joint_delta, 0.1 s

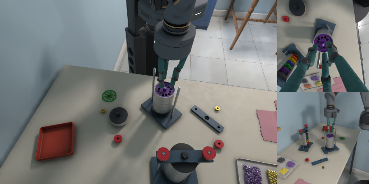R joints 45 -11 9 123 -15 56 -117, 399 -270 207, 0 -1 -100, -93 37 0, 30. Torso joints 796. Base. Camera 668 -539 657, -50 30 -81, 54 84 -2

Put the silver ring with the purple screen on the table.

R500500500500500500500540 B500500500
